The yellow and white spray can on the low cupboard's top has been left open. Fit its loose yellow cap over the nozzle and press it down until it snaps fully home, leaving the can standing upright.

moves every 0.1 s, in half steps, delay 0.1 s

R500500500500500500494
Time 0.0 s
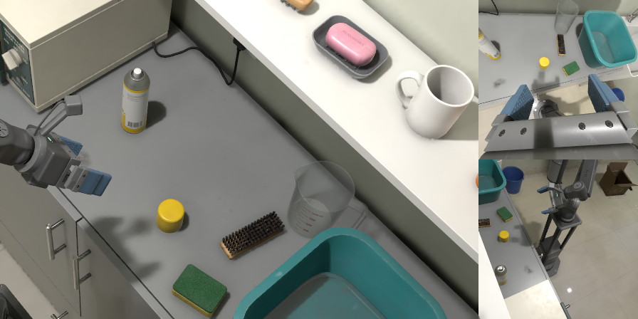C558 R479770405574565519553462424094

R509510505501506498500
R520524510503516497488
R534540519506526495500
R544550526508532494494
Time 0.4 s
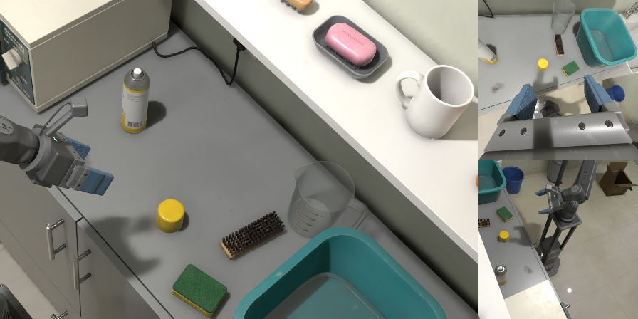C558 R482773406576563514546462420082

R551562532512534493500
R553570533515534492500
R554576535517532493500
R557582538521532494500
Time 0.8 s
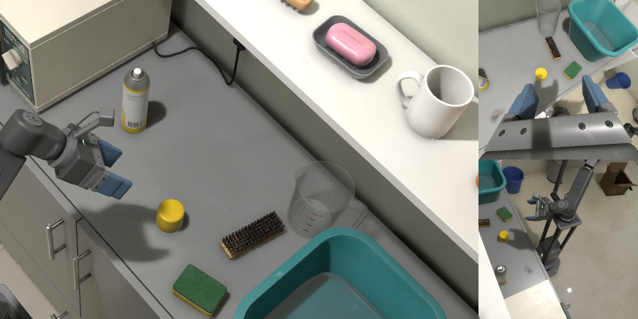C558 R493787413581559500523468408076

R557588538525530495500
R554592537524526497500
R548594533524522497500
R543598532526518497500
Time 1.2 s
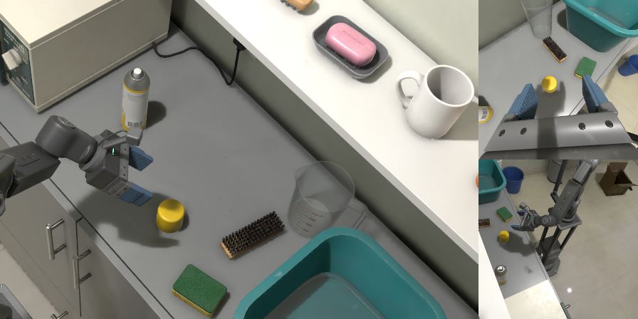C558 R505806421582557492502483401076

R534596525523514501500
R525586520518510501500
R515570513512506502500
R506554506506504502500
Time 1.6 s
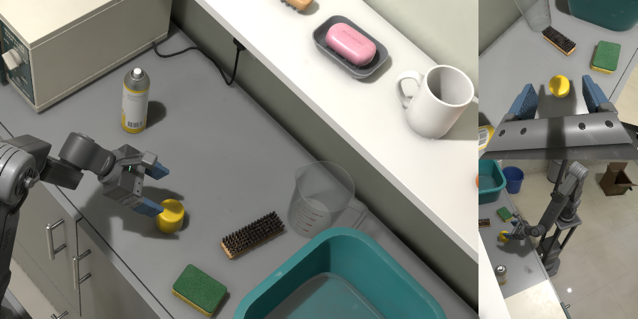C558 R512825425581558492492498400076

R501532502
R499512502502500501500
R500502500
hold
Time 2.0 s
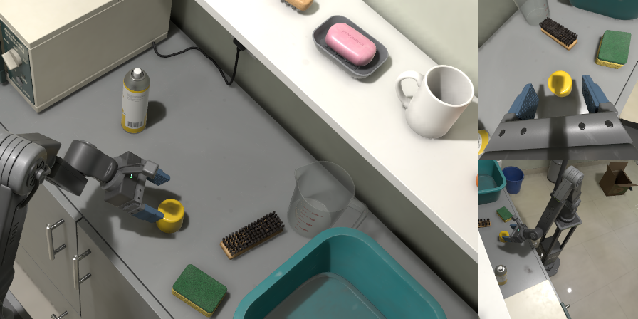C558 R512831426581559493491500400076

hold
R500502500
R508516500
R516534501
R525546499
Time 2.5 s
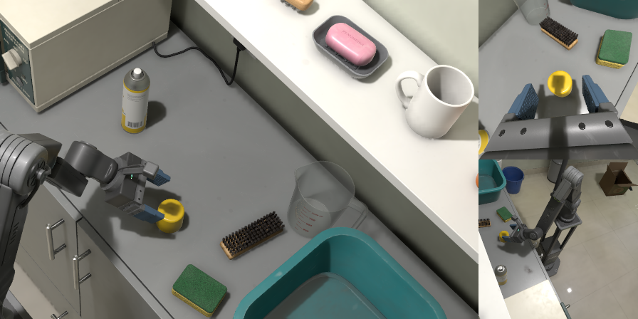C558 R513832426581559493491500400076

R530552499
R530548497
R528540498500500500492
R525528499
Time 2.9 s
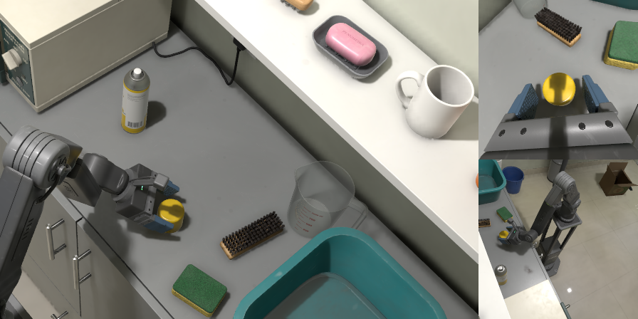C558 R518842425581559493491500400076

R520518498
R511510499
hold
hold
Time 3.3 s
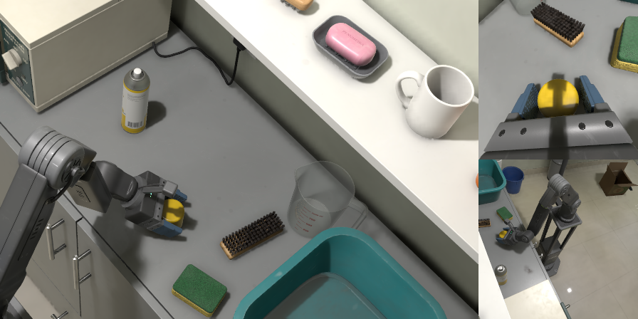C558 R523846425581559492491500400068

R500498500500500500482
hold
R500500500
hold
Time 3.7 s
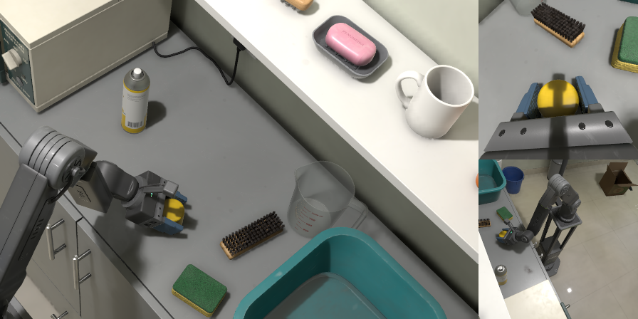C558 R523846425581559493491500400056

hold
R500500500500498500491
hold
hold
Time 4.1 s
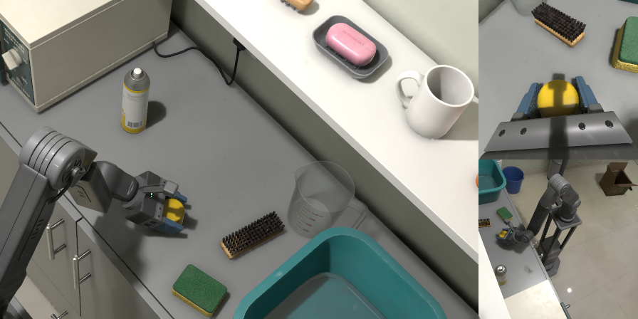C558 R523846425581559493492500400056

hold
R498478501
R496454505
R492432514500496500500
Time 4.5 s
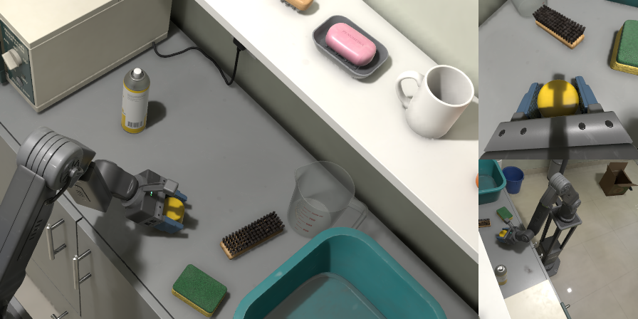C558 R522843425581559493492500400056

R485420523500488500500
R474410536500478500500
R467410548500472500500
R461418559500466500500
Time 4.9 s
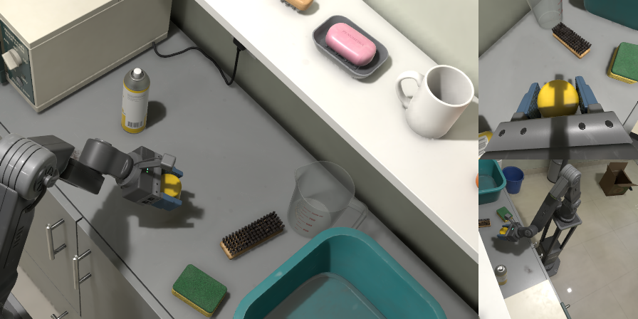C558 R518826431581559502503500400056

R457426566500462500500
R453434572500462500504
R451442573500462500500
R446448576500462500500
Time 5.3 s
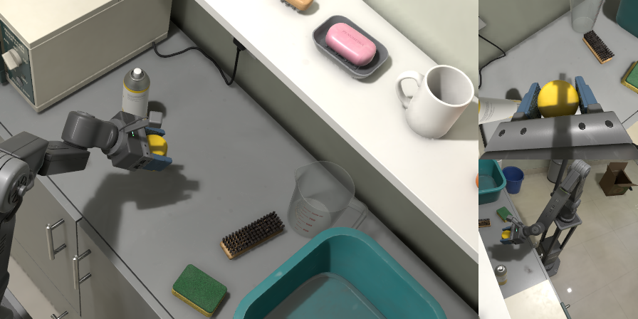C558 R509811445577559523529500404055

R443450579500462500500
R442454581500464500500
R443458579502468501500
R447466572502476501500
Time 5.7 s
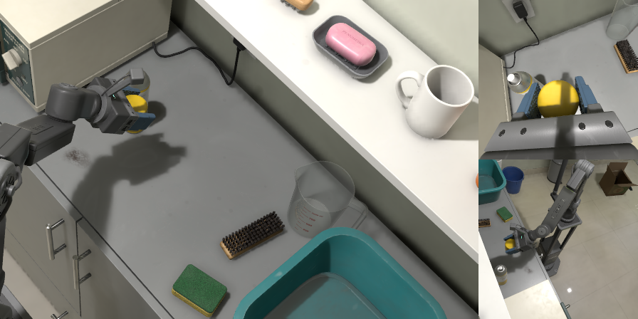C558 R497801462568559543553499416055

R454474561500484500500
R467480546500490500500
R478486533
R488492517
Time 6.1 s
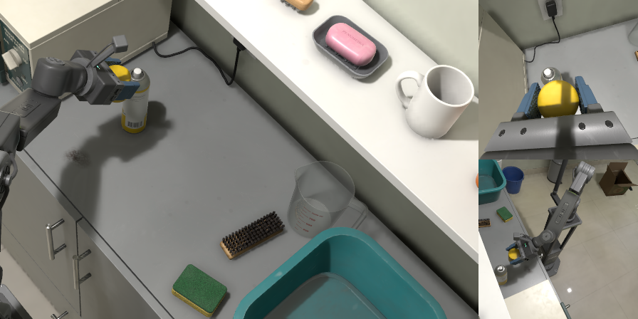C558 R488796474563559550562500422055

R494498505
hold
hold
hold
R512500514
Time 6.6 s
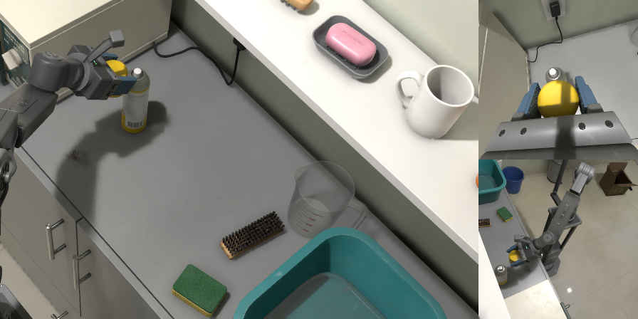C558 R487795475563559550562500422055

R525500528
R536500540
R538500547
R538510547
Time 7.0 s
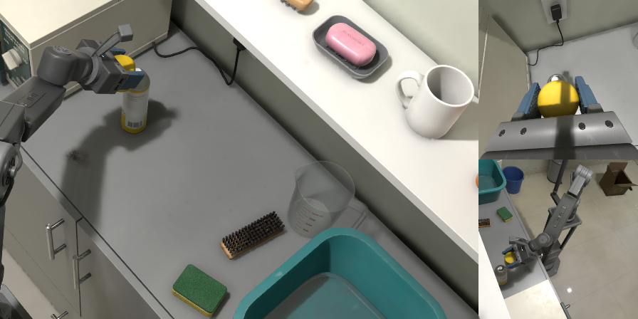C558 R492795480563559550562500422055

R533520541
R522530525
R508538509
R500534500
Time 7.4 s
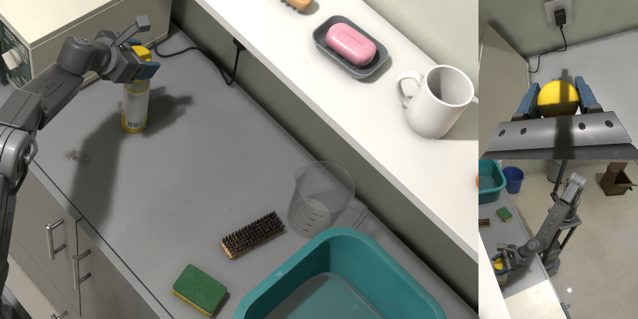C558 R498799488563559550562500422055

R498526499
R500514500499498502500
hold
R500500500500500500500
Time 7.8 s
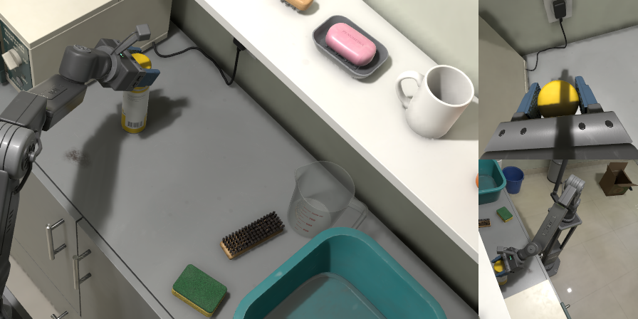C558 R498804488563559551563500422055

hold
hold
hold
R500504500
R500510500
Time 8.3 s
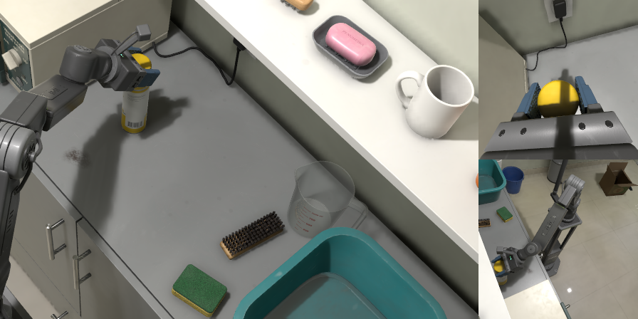C558 R498805488563559551563500422055

R500514500
R500516500500500500500
R500520500
R500526500
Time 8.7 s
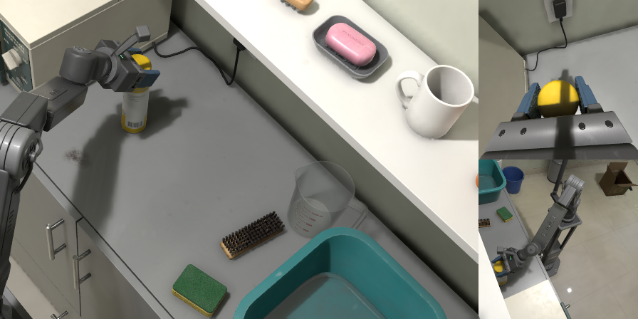C558 R498805488563558551563500422055

R500530500
R500534500
R500500500500500500500
R500500500498500501500
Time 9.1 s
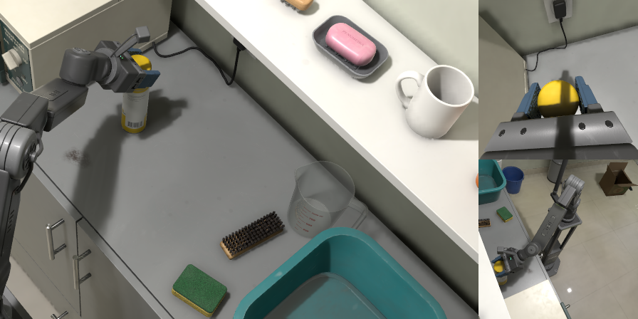C558 R498805488564558551563500422055

hold
hold
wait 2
R500496500
R500492500
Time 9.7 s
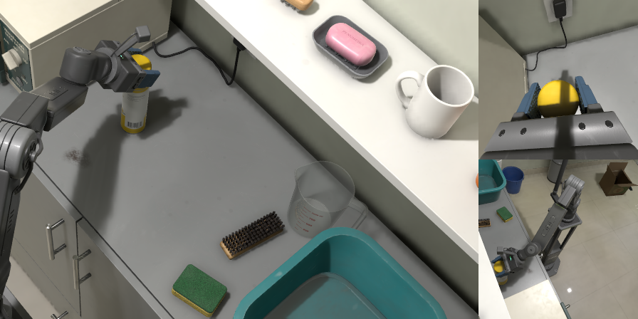C558 R498805488563558551563500422055

hold
hold
R498496499
hold
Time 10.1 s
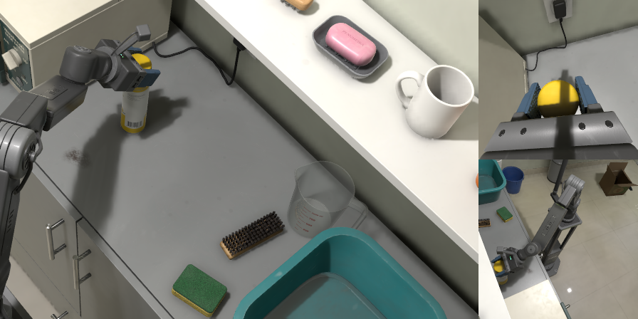C558 R498805488563559551563500422055

hold
R500498500
R500500500
R500504500
R500506500500500500510
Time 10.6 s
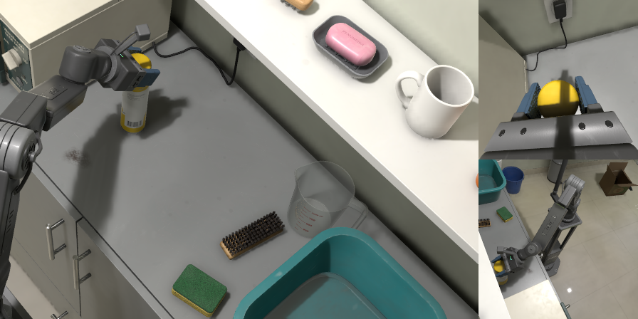C558 R498804488563559551563500422055

R500504500500500500509
R500502500
hold
R500502500499500502505
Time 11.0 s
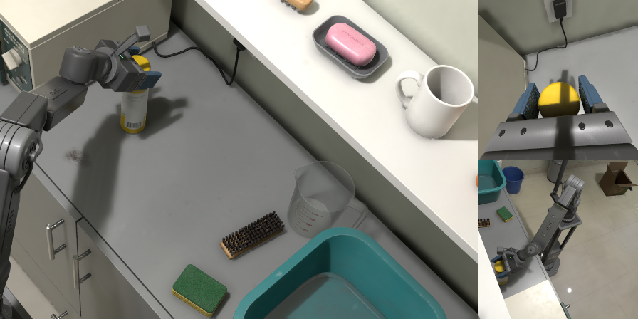C558 R498805488563558551563500422065

hold
hold
hold
R495496494500500500524
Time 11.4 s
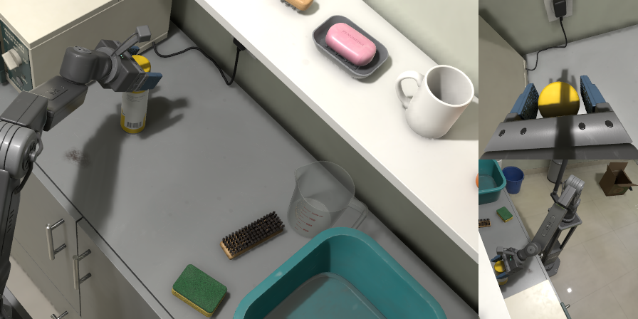C558 R498805488563559551563500422070

R483484487
R470472476
R461462469
R455454463
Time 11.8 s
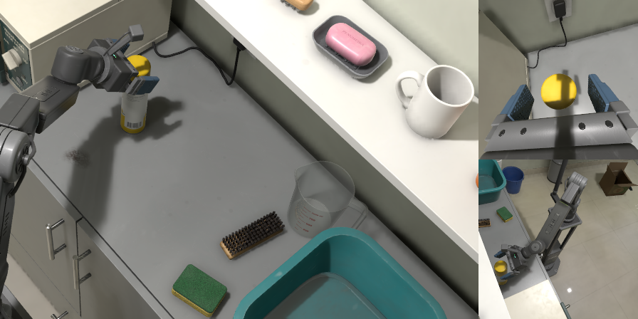C558 R494801485563559551563500422094

R450446460
R450444460
R453448463
R462456468
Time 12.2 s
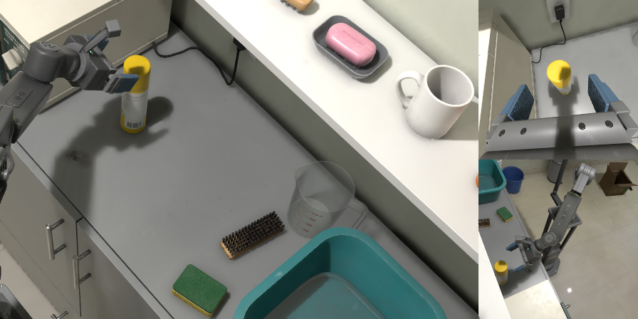C558 R484790477563559551563500422094

R470464476
R480476483
R490488493
hold
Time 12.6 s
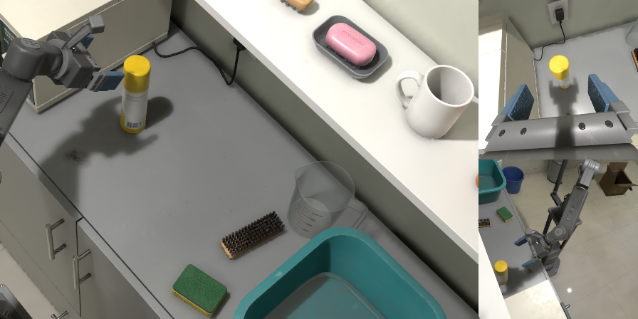C558 R478783472563559551563500422094

hold
hold
hold
hold
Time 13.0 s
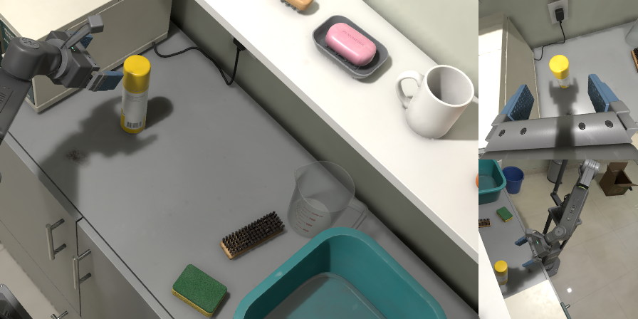C558 R478783472563559551563500422094

hold
hold
hold
hold
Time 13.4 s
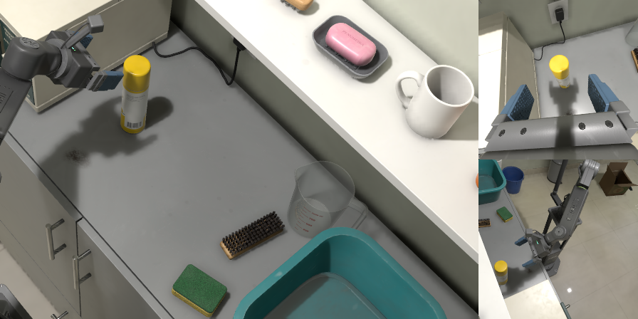C558 R478783472563559551563500422094

done
